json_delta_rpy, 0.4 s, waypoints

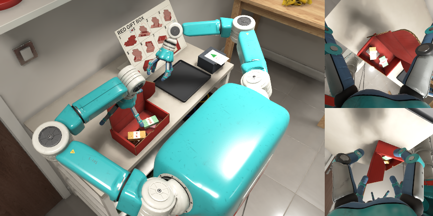R 479 -229 1052, -1 59 -81, -91 33 25, 86, tips 0 -50 123, 49 0 123, 0 50 123, -49 0 123. L 407 62 1126, 37 2 -93, 93 2 37, 126, tips 0 105 99, 104 0 100, 0 -104 100, -104 0 100. Base. Camera -148 447 1901, 43 -48 -76, -76 -65 -2

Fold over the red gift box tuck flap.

{"right": {"position": {"x": -0.3, "y": 0.2, "z": 0.2}, "thumb": {"thumb_x": 0.0, "thumb_y": 0.0, "thumb_z": 0.4}, "index": {"index_x": 0.4, "index_y": 0.0, "index_z": 0.3}, "middle": {"middle_x": 0.0, "middle_y": -0.7, "middle_z": -0.2}, "ring": {"ring_x": 0.5, "ring_y": 0.0, "ring_z": -0.2}}, "left": {"position": {"x": 1.2, "y": -43.9, "z": -16.9}, "rotation": {"roll": -0.5, "pitch": 0.3, "yaw": -0.2}, "thumb": {"thumb_x": 0.0, "thumb_y": 0.1, "thumb_z": -0.1}, "index": {"index_x": 1.5, "index_y": 0.0, "index_z": -1.7}, "middle": {"middle_x": 0.0, "middle_y": -1.1, "middle_z": -1.9}, "ring": {"ring_x": -1.1, "ring_y": 0.0, "ring_z": -1.8}}}
